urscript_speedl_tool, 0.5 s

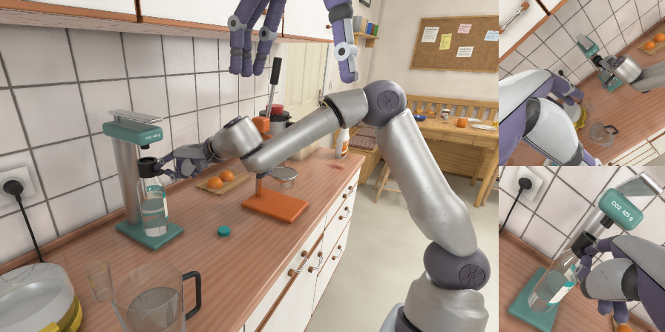R -180 334 653, -29 94 18, -78 -34 53, 0, tips 36 86 104, 30 134 128, 5 28 84, -11 25 77. L 56 17 345, 0 100 0, 81 0 -58, 106, tips 17 12 136, 28 -115 137, 5 -116 138, -18 -116 134. Camera 541, 1 39 92, 100 -2 0

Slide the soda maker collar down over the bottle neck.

speedl(in_tool([-0.001, 0.002, -0.119, -0.04, 0.01, 0.00]), a=5) # right
rq_move(255) # right
set_thumb([0.000, 0.000, 0.000]) # right
set_index([-0.002, -0.022, 0.008]) # right
set_middle([0.000, 0.000, 0.000]) # right
set_ring([0.000, 0.000, 0.000]) # right
speedl(in_tool([0.000, 0.000, 0.000, 0.00, 0.00, 0.00]), a=5) # left
rq_move(0) # left
set_thumb([0.000, 0.000, 0.000]) # left
set_index([0.000, 0.000, 0.000]) # left
set_middle([0.000, 0.000, 0.000]) # left
set_ring([0.000, 0.000, 0.000]) # left
